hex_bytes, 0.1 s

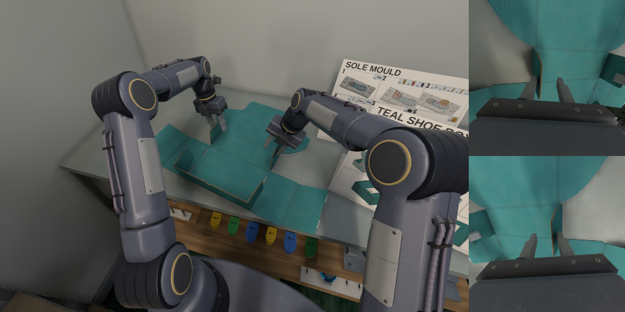R 135 551 489, -26 96 14, 83 30 -47, 41. L -61 550 596, 25 96 -14, 84 -29 -46, 41. Base. Head 23 50. Camera 630, 0 77 63, 100 0 0

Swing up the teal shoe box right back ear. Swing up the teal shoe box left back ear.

7FC79C8548407F8804A237FB8628617C57FA7F8A23800800800800800
